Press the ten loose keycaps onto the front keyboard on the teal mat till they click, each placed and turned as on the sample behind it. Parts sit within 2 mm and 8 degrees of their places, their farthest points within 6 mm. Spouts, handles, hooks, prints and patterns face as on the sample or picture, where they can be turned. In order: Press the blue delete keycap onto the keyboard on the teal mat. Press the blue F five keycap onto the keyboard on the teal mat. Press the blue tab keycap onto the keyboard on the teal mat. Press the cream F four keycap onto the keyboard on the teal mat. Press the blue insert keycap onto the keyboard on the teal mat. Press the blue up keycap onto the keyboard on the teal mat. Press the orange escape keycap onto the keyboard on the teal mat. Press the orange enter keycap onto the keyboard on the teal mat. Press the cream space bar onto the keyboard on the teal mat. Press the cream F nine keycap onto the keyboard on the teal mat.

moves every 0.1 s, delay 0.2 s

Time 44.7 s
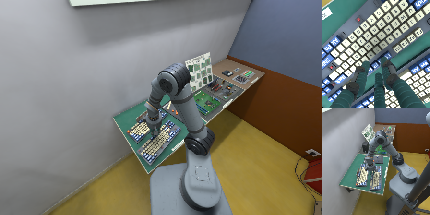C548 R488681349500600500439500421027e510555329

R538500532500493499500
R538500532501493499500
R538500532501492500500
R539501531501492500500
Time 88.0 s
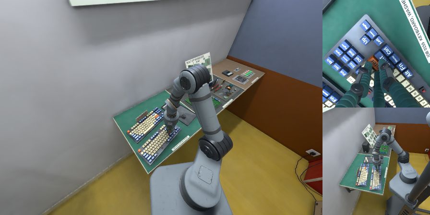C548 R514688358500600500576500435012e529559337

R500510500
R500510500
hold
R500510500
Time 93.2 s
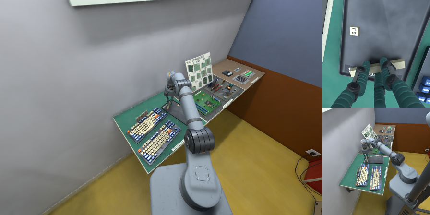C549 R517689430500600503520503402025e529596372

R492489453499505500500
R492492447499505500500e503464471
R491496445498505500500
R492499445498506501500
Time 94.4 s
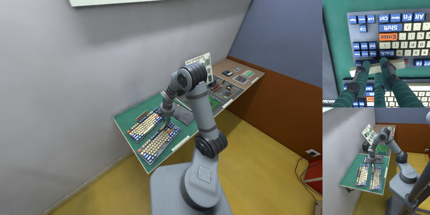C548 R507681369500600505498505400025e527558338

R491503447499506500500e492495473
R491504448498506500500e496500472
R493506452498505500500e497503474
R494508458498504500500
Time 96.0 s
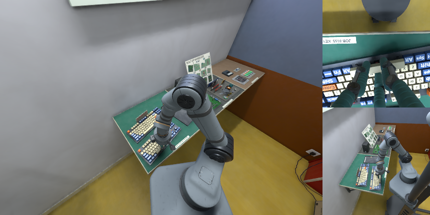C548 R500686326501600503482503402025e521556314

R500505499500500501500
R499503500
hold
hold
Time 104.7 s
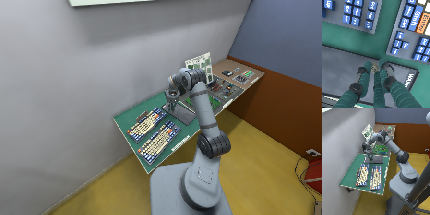C548 R517681400500600501402500478019e535573355

R472502456499531500500
R470503456499531501500
R471504457499530501500
R474506460499528500500
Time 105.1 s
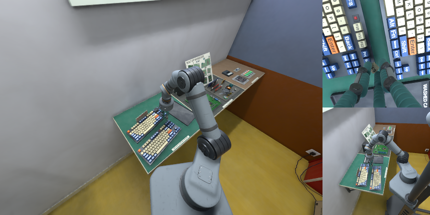C548 R505682381500600501403500524019e528565345

R478507465499525500500
R484506476499518501500
R490505486499511501500
R496503494
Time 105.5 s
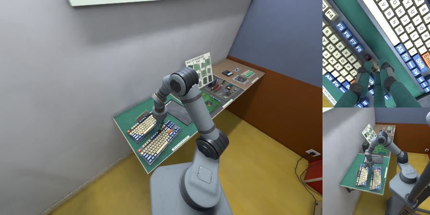C548 R494684364500600500420500559019e520562338

R499501498500501500500
hold
hold
R500502499
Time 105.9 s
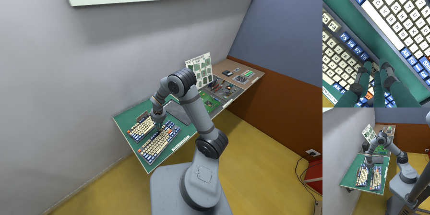C549 R492685361500600500424500565019e518563336

R500505498
R500507499
R500506500
R500505500
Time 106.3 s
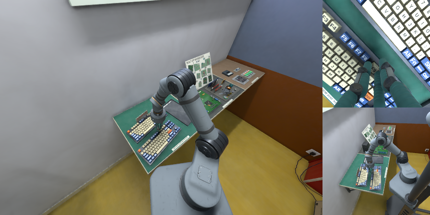C548 R492687361500600500424500565019e517563336

R500504500
hold
hold
hold
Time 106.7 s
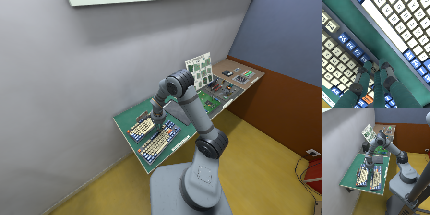C548 R492689361500600500424500565019e517565337

R500500500500500500505
hold
hold
hold
R500499500
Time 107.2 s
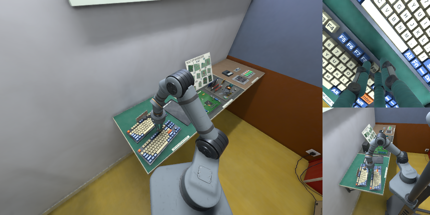C548 R492689361500600500424500565024e517565337

R500497500
hold
R500499500
hold
hold
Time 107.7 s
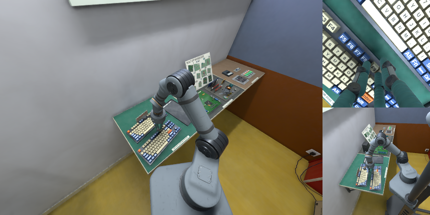C548 R492688361500600500424500565024e517564337

R503500498500500500476
R505500496
R504500496
Re504502497
R500504500
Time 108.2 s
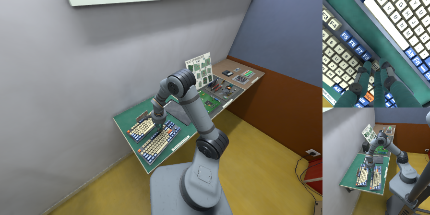C548 R494688360500600500424500565017e518564337

R501508500
R500510500
R500509500
R500510500
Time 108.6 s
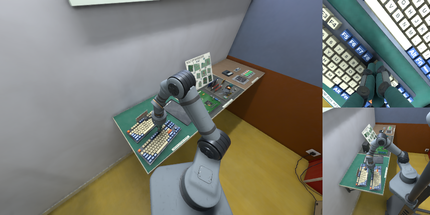C548 R494689360500600500424500565002e518565337

hold
hold
R500502500
R500493500499500501540
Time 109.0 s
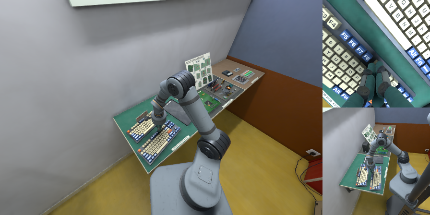C548 R494689360500600501424500565002e517565337

R501482499499500500540
R502472496500500500540
R503465491500500500540
R505462486500500500540
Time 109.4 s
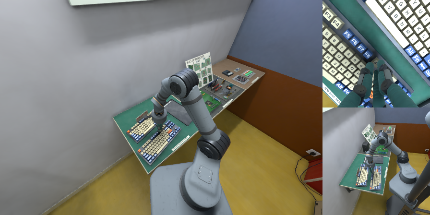C549 R494684359500600500424500565014e520562335

R508462480500500500540
R511463476499500499540
R510469476499500499540
R508475479499500500540
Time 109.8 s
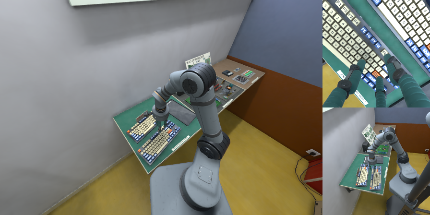C549 R497667353499600501424499565050e528552324

R506484484499500500540
R505491489499500499540
R503497495499500499540
R500500499499500499538
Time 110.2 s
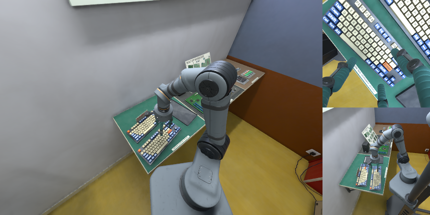C548 R500657345499600501424499565086e537546315

R500500500
R500500500500500500500
hold
hold
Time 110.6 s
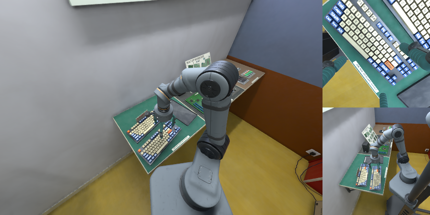C549 R501657344500600500424500565121e538546314

hold
hold
hold
hold
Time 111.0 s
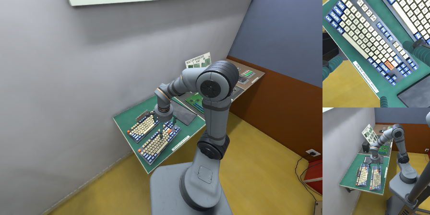C548 R501657344500600500424500565128e538546314

hold
hold
hold
hold
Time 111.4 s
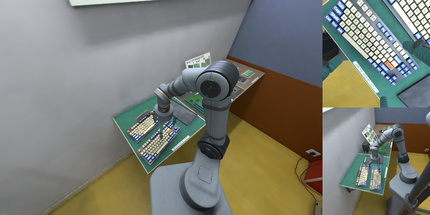C548 R501657344500600500424500565128e538546314

done
